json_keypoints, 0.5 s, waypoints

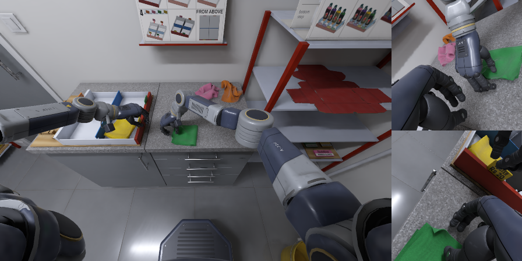R 568 126 29, 0 -15 -99, 5 99 -15, 31, tips 15 24 124, 24 70 126, 6 70 125, -10 40 66, -21 39 60. L 554 247 121, 16 -19 -97, -62 74 -24, 9, tips 15 -35 124, 24 -59 125, 6 -59 126, -10 -40 66, -22 -39 59. Base. Head 0 52. Camera 110 2 636, 61 0 -79, 0 -100 0
{"right": {"points": [568.1, 143.8, 147.8, 566.7, 100.8, 32.9, 569.5, 151.5, 25.3], "thumb": [15.0, 23.5, 124.4], "index": [24.0, 70.2, 125.6], "middle": [6.3, 69.6, 125.0], "ring": [-10.1, 40.3, 66.0], "little": [-21.3, 38.9, 59.8]}, "left": {"points": [535.3, 269.7, 237.6, 544.9, 258.2, 117.6, 563.3, 236.3, 124.8], "thumb": [15.1, -34.7, 124.3], "index": [23.6, -59.4, 125.2], "middle": [5.9, -59.0, 125.6], "ring": [-9.9, -40.1, 65.8], "little": [-21.7, -39.1, 59.4]}, "base": [0.0, 0.0, 0.000], "head": [0.000, 0.908]}

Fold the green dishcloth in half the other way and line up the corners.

{"right": {"points": [567.4, 144.1, 162.8, 566.0, 101.3, 47.9, 568.8, 151.4, 40.4], "thumb": [14.7, 24.3, 124.5], "index": [23.5, 69.6, 125.7], "middle": [6.3, 69.7, 124.9], "ring": [-10.1, 40.0, 66.0], "little": [-21.1, 38.9, 59.8]}, "left": {"points": [535.1, 269.8, 237.6, 544.7, 258.2, 117.7, 563.1, 236.3, 124.9], "thumb": [15.2, -34.6, 124.6], "index": [23.8, -59.1, 125.8], "middle": [5.9, -59.2, 125.7], "ring": [-9.9, -40.2, 65.4], "little": [-21.4, -39.2, 59.1]}, "base": [-0.2, 0.0, 0.000]}
